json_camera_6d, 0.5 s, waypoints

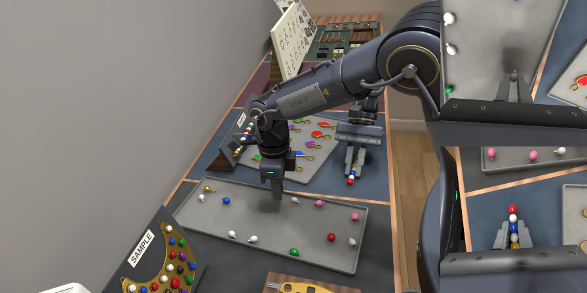R 344 64 909, -15 99 3, -87 -15 46, 15. L 136 108 830, 16 82 55, 28 -58 77, 12. Base. Camera 1440, -14 -84 -53
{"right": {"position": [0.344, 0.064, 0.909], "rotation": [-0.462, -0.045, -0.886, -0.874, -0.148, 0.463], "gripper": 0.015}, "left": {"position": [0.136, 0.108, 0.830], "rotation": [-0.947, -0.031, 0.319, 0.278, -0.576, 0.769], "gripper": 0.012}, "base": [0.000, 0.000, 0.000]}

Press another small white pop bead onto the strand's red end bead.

{"right": {"position": [0.343, 0.063, 0.910], "rotation": [-0.461, -0.044, -0.886, -0.874, -0.152, 0.462], "gripper": 0.000}, "left": {"position": [0.203, 0.097, 0.831], "rotation": [-0.530, -0.398, 0.749, 0.834, -0.406, 0.374], "gripper": 0.000}, "base": [0.000, 0.000, 0.000]}
